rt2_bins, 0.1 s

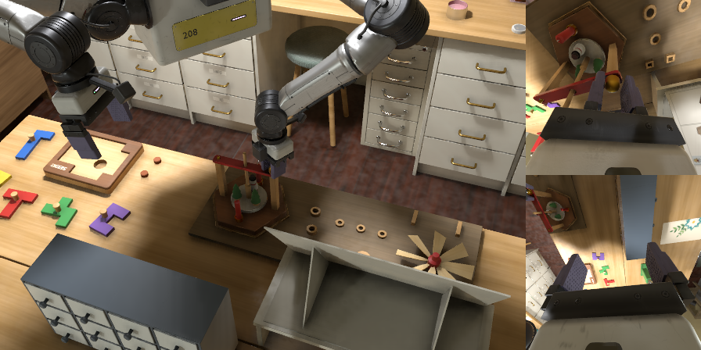R 389 -343 525, 18 12 -98, 66 -75 3, 94. L 313 13 189, 0 -1 -100, 99 16 0, 28. Base. Camera 1169 -419 1149, -63 30 -72, 47 88 -5

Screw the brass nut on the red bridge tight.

0 128 128 128 128 128 128 0 128 128 128 128 128 128 158 128 128 128
